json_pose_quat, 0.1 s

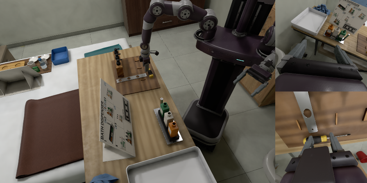R 237 -537 64, 0 0 -100, -69 -72 0, 56. L 370 137 324, 75 -37 -55, -44 -90 0, 94. Base. Camera 1158 57 1062, -52 -39 -76, -54 84 -7
{"right": {"position": [0.237, -0.537, 0.064], "rotation": [0.002, -0.928, 0.373, -0.001], "gripper": 0.056}, "left": {"position": [0.370, 0.137, 0.324], "rotation": [0.107, 0.857, -0.197, 0.463], "gripper": 0.094}, "base": [0.000, 0.000, 0.000]}

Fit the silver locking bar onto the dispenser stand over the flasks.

{"right": {"position": [0.236, -0.537, 0.064]}, "left": {"position": [0.368, 0.138, 0.325]}, "base": [0.005, -0.003, 0.000]}
